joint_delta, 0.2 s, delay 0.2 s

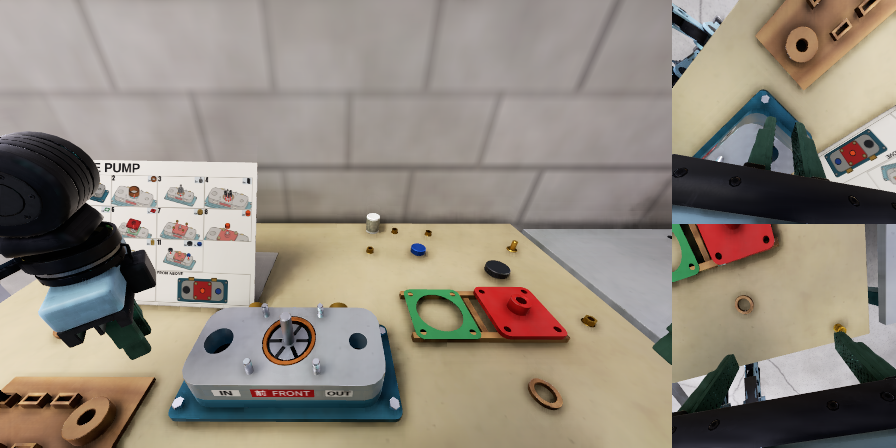R joints 154 79 -90 122 -68 113 -130, 370 -390 184, 0 -1 -100, -5 -100 1, 110. L joints 139 57 -86 123 107 -100 11, 422 250 130, 1 0 -100, 83 55 0, 20. Torso joints 304. Base. Camera 236 0 408, 86 0 -51, 0 -100 0

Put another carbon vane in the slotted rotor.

R502499501499501502501500 L476652508499464472204500 T499 B500500500
